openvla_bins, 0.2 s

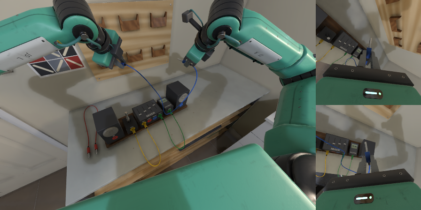R 132 -186 456, -12 10 99, 59 -80 16, 14. L -153 -176 445, 14 9 99, 30 -95 4, 14. Base. Camera 635, 0 -67 -75

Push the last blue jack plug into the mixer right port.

155 124 133 129 137 133 1 158 147 112 129 136 138 0 128 128 128
